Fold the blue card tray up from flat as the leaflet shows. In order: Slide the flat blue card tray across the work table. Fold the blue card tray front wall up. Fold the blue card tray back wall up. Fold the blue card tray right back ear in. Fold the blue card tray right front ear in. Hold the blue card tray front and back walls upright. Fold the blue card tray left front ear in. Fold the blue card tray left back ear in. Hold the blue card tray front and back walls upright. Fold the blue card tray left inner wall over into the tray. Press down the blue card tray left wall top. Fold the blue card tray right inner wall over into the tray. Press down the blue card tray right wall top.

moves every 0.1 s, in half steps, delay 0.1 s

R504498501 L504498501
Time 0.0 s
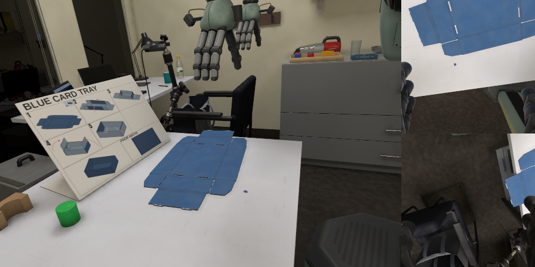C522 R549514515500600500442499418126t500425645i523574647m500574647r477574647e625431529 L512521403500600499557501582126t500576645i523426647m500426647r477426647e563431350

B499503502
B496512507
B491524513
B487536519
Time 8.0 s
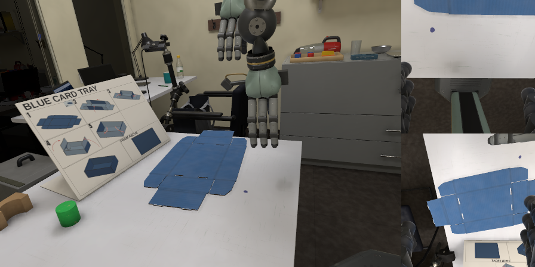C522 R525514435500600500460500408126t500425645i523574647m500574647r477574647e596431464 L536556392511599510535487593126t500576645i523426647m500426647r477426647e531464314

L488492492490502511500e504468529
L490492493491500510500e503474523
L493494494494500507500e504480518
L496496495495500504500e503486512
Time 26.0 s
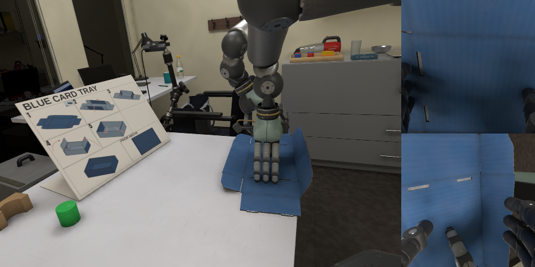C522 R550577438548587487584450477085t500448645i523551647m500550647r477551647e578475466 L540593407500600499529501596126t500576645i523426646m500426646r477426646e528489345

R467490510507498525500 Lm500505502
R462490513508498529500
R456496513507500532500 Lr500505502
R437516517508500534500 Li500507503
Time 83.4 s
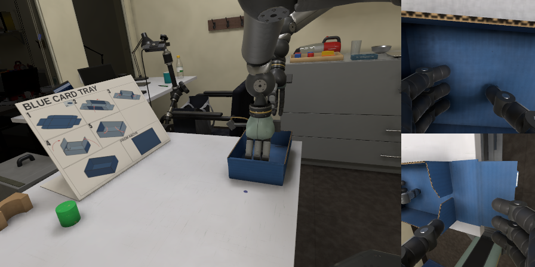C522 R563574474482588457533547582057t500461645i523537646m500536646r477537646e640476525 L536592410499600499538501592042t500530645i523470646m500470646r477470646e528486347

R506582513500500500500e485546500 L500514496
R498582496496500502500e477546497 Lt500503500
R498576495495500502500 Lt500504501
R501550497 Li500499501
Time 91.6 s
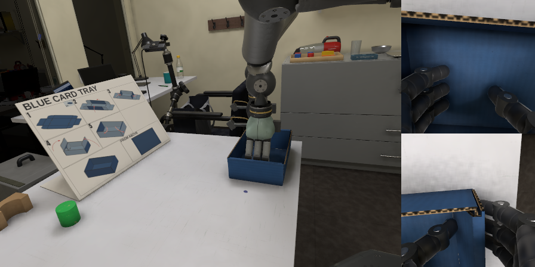C522 R543590448501600502538497592021t500479644i523518645m500517645r477517645e588477488 L536592410499600499538501592045t500533645i523469646m500470646r477470646e528486347

R502498505474500511500t500515495i500493499 Lt500497501
R502498505474500511500t500516494m500494499r500494499
R504498505474500510500t500517493i500493498 Lt500497500
R504500505477500508500t500519492m500493498r500493498 Li500501500
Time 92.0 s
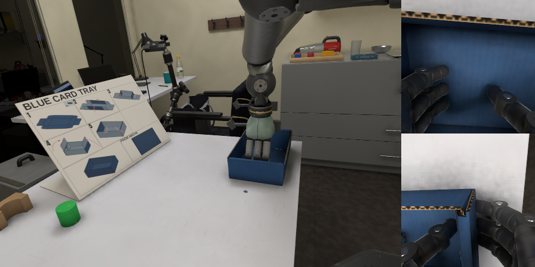C522 R543590449492598484538518591019t500480644i523516645m500516645r477516645e598480501 L536592410499600499538501592045t500532645i523469647m500469647r477469647e528486347

R503500503484500507500t500520492i500492498m500492498r500492498
hold
Rt500522491i500492498m500492498 Li500502500
hold
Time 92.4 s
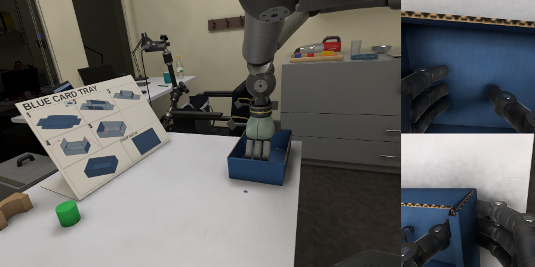C522 R543589450488595473537530588018t500479644i523515645m500515645r477515645e604482507 L536592410499600499538501592045t500532645i523469647m500469647r477469647e528486347

Rt500523489i500491497m500491497r500492497
R502500499501500497500t500516494i500494498m500494498r500494498
R499498494512500492500t500504499i500499500m500499500r500499500
R497496488524500489500t500499500i500501500m500501500r500501500
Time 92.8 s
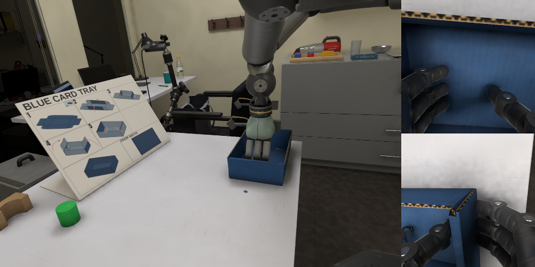C522 R543589450489596474537528589018t500479644i523515645m500515645r477515645e604482506 L536592410499600499539501592045t500532645i523469647m500469647r477469647e528486347

R495496485527500488500
R494498485527500488500t500498500i500500499m500500499r500500499 Li500503500m500501500
R494500487526500489500i500500499m500500499r500500499
R496502491523500492500m500499499r500499499
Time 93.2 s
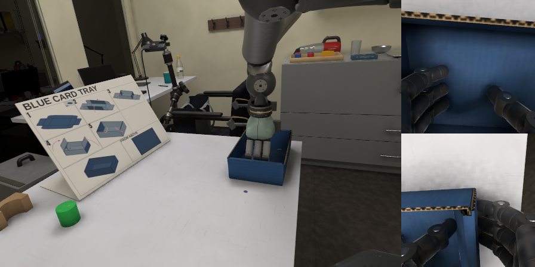C522 R543589448498600494539506592024t500477645i523519646m500519646r477519646e593479495 L536592410499600499538502592045t500532645i523469647m500469647r477469647e528486348

R497504493521500493500i500498499m500498499r500497499
R498504495518500492500t500506499i500498500m500498500r500498500
R500502500507500497500t500516494i500493498m500493498r500493498 Li500503500
R505500507495500502500t500525489i500488496m500488496r500488496
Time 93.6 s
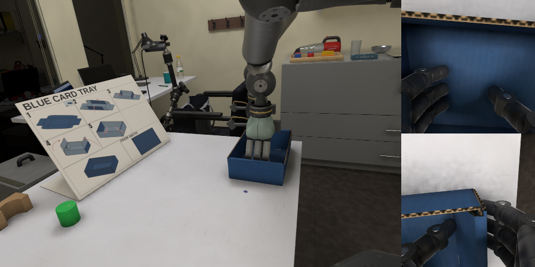C522 R542590447504600508539491592024t500478644i523520646m500520646r477520646e585478483 L536592410499600499539501592045t500532645i523469647m500469647r477470646e528486347

R506500508484500507500t500524489i500486496m500486496r500486496 Li500503500
R505498507476500511500t500523489i500487496m500487496r500487496 Lr500500501
R502496505474500511500t500522490
R501496502474500511500i500489497m500489497r500489497 Lt500496499
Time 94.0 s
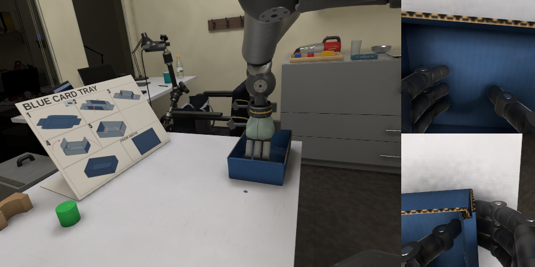C522 R543590449498600495539505592010t500486642i523514645m500514645r477514645e591478492 L536592410499600499538501592045t500533645i523469646m500470646r477470647e528486347

R502494499474500511500i500489497m500489497r500489497
R502494499474500510500t500514493i500488496m500488496r500488496e543510549
R502496499477500508500t500516493 Lr500500501
R502496499482500508500t500517492 Lt500498500
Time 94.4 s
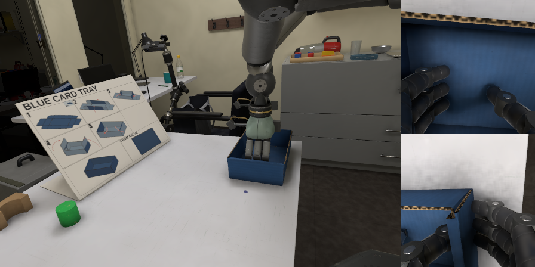C522 R543590450491597477538525589005t500489642i523512645m500512645r477512645e600481503 L536592410499600498538502592044t500531644i523470646m500469646r477470647e528486348

L502514495
hold
hold
Rt500516491i500492497m500492497r500492497 L502474495t500501500i500500501m500498500r500497500
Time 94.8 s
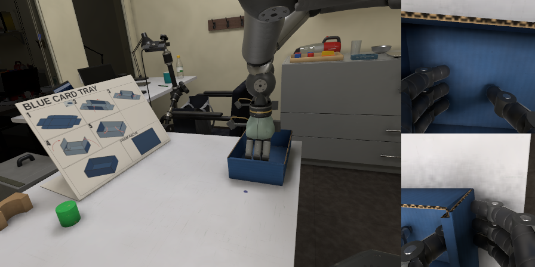C522 R543590450488595472538530588006t500488643i523511645m500511644r477511644e605482507 L536592410499600498538502592044t500531644i523470646m500469646r477470647e528486348

Rt500511495i500495499m500495499r500495499 L505436496504500498500
Rt500507497i500497500m500497500r500497500 L514420502523500492500t500506501i500494500m500495500r500495500
Rt500504498m500497499r500497499 L527426506539500485500t500502501i500498500m500499500r500500499
R501500497507500497500t500502499i500497499m500497499r500497499 L532430508546502480500t500505500i500495499m500497500r500498500
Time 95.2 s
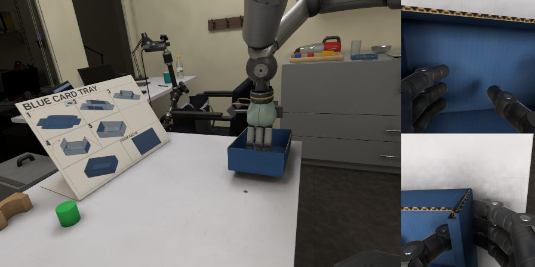C522 R543589450488595471537531587006t500488643i523512645m500512645r477512645e605482507 L538580411503600509538490592049t500533645i523468647m500467647r477466647e527481340

R500500496516498493500t500502499i500498499m500498499r500498499 L534436513548502479500t500502500i500499500m500499500r500499500
R498500496519498494500m500498500 L529456520548500479500t500505500i500495500m500496500r500496500
R499502498519500494500t500503499i500499500m500499500 L524472529549500478500t500501500i500499500m500499500r500499500
R501502497520500491500t500502500r500499500 L523482532549500478500t500504500i500496500m500496500r500496500
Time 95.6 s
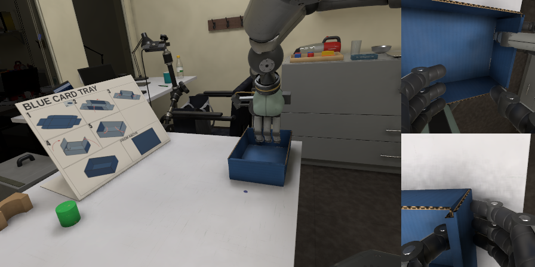C522 R543590449493598482538519591007t500486643i523511645m500511645r477511645e600480503 L545568416518588543534453581055t500537645i523464647m500464647r477464647e529483316

R501502497520500491500 L523482531549500478500t500507500i500494500m500494500r500493500
R501502497519500494500 L522484530549500478500t500508500i500492500m500492500r500492500
R501502497517500495500 L521484532548500481500
R502502499511500495500 L526490548548500481500e516556486
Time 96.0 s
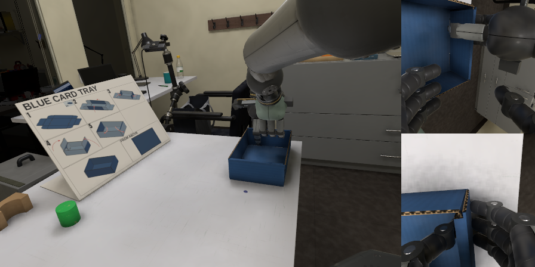C522 R543590449498600497538504592007t500486644i523511645m500511645r477511645e592478494 L550564423530564571525423559067t500543645i523458647m500458647r477458647e534495301

L533498564548500479500
R501500502 L538504580546500480500
L541506587544498481500
L524504555526498490500
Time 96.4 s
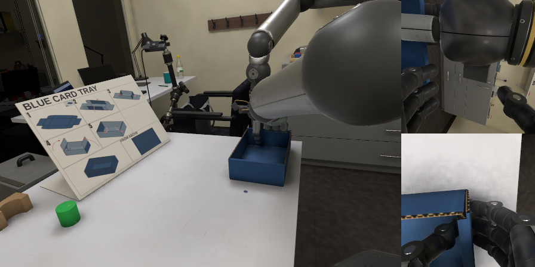C522 R543590449500600500539500592007t500486644i523511645m500511645r477512645e590478490 L557563439538531587512405528071t500545645i523456647m500456647r477456647e537510303

L513502518
L505498502502500499500
L504500500
hold
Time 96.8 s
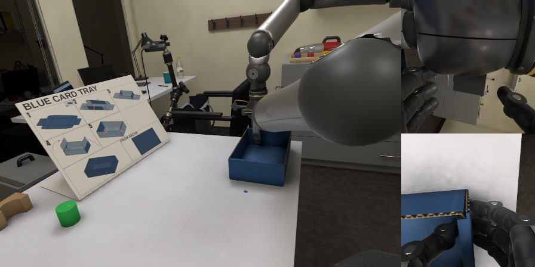C522 R543590449500600500538500592007t500486644i523511645m500511645r477512645e590478490 L559563443538523590509403521071t500545645i523456647m500456647r477456647e538517308

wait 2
R504500500
R505502502
R505502502
hold
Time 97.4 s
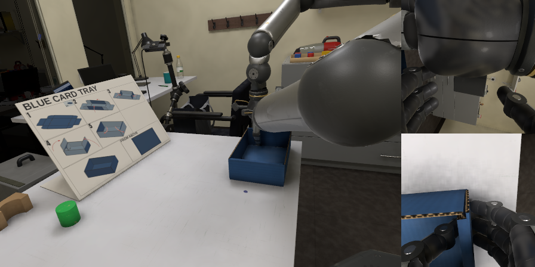C522 R543590449500600500539500592007t500486644i523511645m500511645r477511645e590478490 L559563444538523590509403521071t500545645i523456647m500456647r477456647e538517308

hold
L503508501
L503516501
L503518501
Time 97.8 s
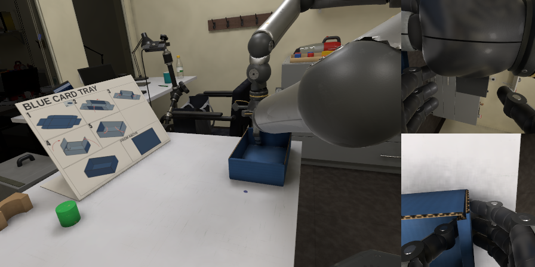C522 R543590449500600500539500592007t500486644i523511645m500511645r477511645e590478491 L559565444538523590509403521071t500545645i523456647m500456647r477456647e538517308

L500518500
L501516497
L500512496
L500512496
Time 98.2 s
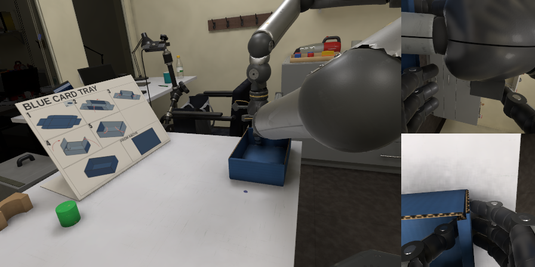C522 R543590449500600500539500592007t500486644i523511645m500511645r477511645e590478491 L559568444538522590509402520070t500545645i523457647m500457647r477457647e538519309

L501514497
Li500496500m500496500r500496500
Li500494500
Li500493500m500493500r500493500
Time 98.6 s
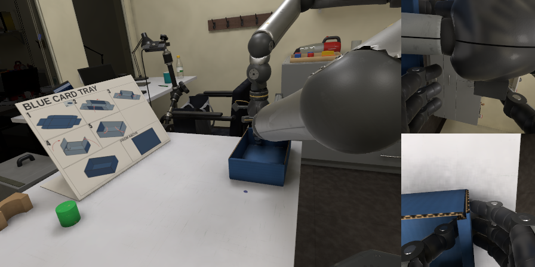C522 R543590449500600500539500592007t500486644i523511645m500511645r477511645e590478491 L559569443538522590509402520067t500545645i523461647m500460646r477460647e539519309

Li500492499m500492500
L501510497i500491499r500492500
L501518497i500490499m500491500r500491500
L501524497i500490500m500490500r500490500
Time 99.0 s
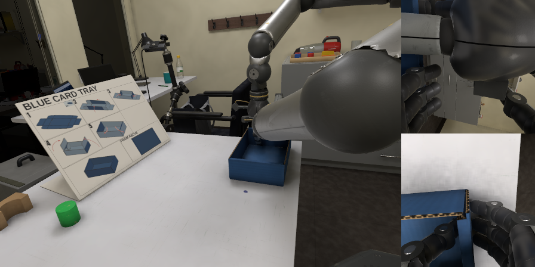C522 R543591449500600500539500592007t500486644i523511645m500511645r477511645e590478490 L559569443538522590509402520067t500545645i523460646m500460646r477460647e539519309

L500526496i500489500m500489500
Li500488500m500488500r500488500
Li500486500m500486500r500487500
Li500485500m500485500r500485500
Li500484500m500484500r500484499
Li500483500m500483499r500484499
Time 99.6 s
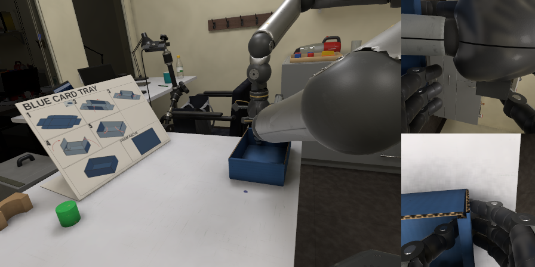C522 R543591449500600500539500592008t500486644i523511645m500511645r477511645e590478490 L559569443538522590509402519066t500545645i523461646m500461647r477461647e539520309

Li500483500m500483499r500483499
Li500482499m500482499r500482499
L498526496i500482499
Li500481499m500482499r500482499
Rt500501500r500499500 L501524497m500481498r500481498
L502504499i500480498m500481498r500481498
Rt500499500i500501500m500501500r500501500 L502484499496498500500m500481498r500481498
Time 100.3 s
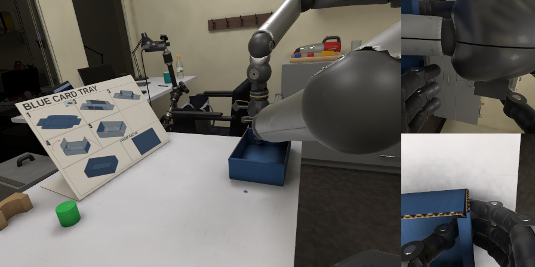C522 R543591449500600500539500592008t500486644i523511645m500511645r477511645e590478490 L559569443538522590509402519069t500545645i523458647m500459647r477459647e539520309

L499466492490498502500
R503492501t500500499i500501500m500501500r500500499 L494454481483500505500i500491499r500492499
R503460501497500503500t500500499r500501500 L485464472469502514500i500506501m500506501r500506501
R503428501493500505500t500498500i500502500m500502500r500502500 L477484464454502520500i500513501m500513501r500513501
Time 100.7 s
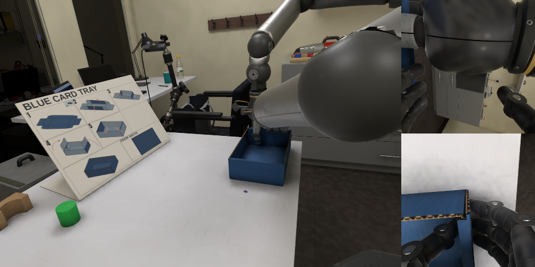C522 R543590449500600500539500592009t500485644i523512646m500512645r477512645e590478491 L558562441537529588511404527086t500545645i523441645m500441645r477441645e537513306

R505414502493500503500t500494500i500506500m500506500r500506500 L472496462447500523500i500514501m500514501r500513501e469408525
R507418506492500501500t500496501i500503501m500503501r500503501 L472502462445500524500r500509500
R510432522490500502500t500495501i500505501m500505501r500506501e539458533 L471502460443502525500
R517446538491500504500r500504501e546468539 L470502461443502523500i500502500r500502500
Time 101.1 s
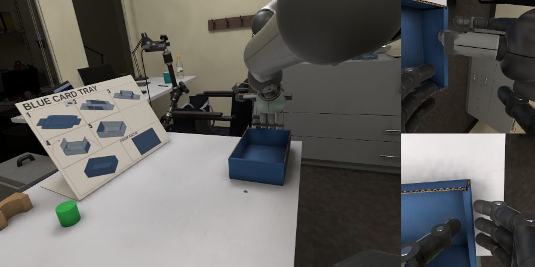C522 R544573450497600495538506592017t500482644i523516646m500516646r477516645e596468497 L551561432529565571525424560073t500545645i523454647m500454646r477454646e531495309

R522452545493500503500t500494500i500506500m500506500r500507500 L471502465443500523500m500501500
R523454547490500502500t500498500i500502500m500502500r500502500 L471502465443500525500
R523454547490500502500t500496500i500505500m500505500r500504500 L472504462443500525500
R519456544493500503500t500494500i500507500m500507500r500506500 L473504464446500522500
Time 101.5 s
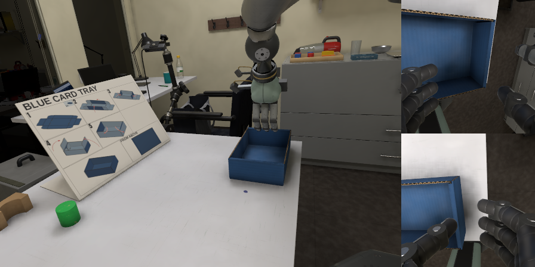C522 R548561460494599487538514591026t500477645i523520646m500521646r477521646e612461509 L543562422513594532536465587072t500546645i523456647m500456646r477456646e527475330

R513474525496500502500t500491500i500510500m500510500r500509500 L484502479466500513500
R505490507i500507500m500507500
L500502496496500502500
hold
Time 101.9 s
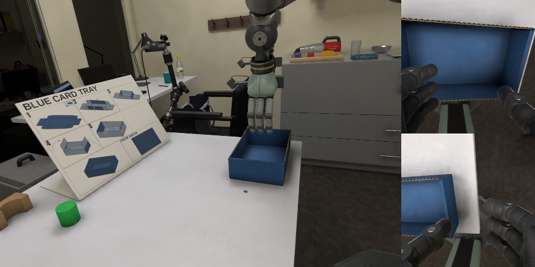C522 R550556465493598484538517591041t500470645i523529647m500529646r477529646e616460512 L540563418506599513538486592072t500546645i523456647m500456646r477456646e528471338

hold
hold
hold
hold
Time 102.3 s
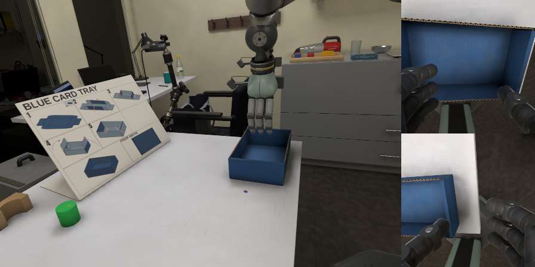C522 R550556465493599484538517591044t500468645i523530647m500530646r477530646e616460511 L540563418506599512538486592072t500546645i523456647m500456646r477456646e528471339

hold
hold
hold
R502498499
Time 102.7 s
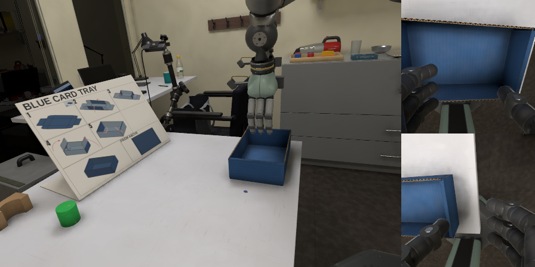C522 R550556465493599484538517591045t500468645i523530647m500530646r477530646e616460511 L540563418506599512538487592072t500546645i523456647m500456646r477456646e528471339

hold
hold
hold
hold
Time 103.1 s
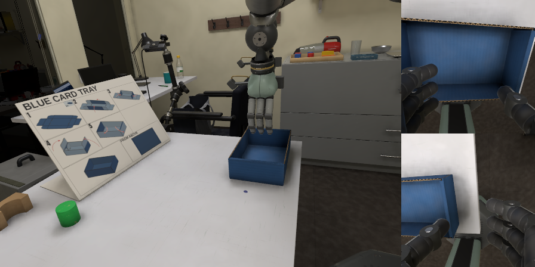C522 R550556465493599484538517591045t500468645i523530647m500530646r477530646e616460511 L540563418506599512538486592072t500546645i523456647m500456646r477456646e528471339

done
